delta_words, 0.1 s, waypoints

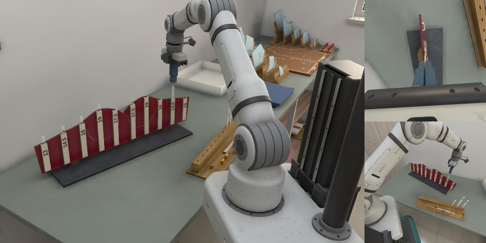R -16 522 1391, -1 100 1, 67 1 -75, 1. Base. Camera 768, 2 46 89, 100 -4 0

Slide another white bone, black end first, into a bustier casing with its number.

R down 70 tipaway 0 close 1 B500500500
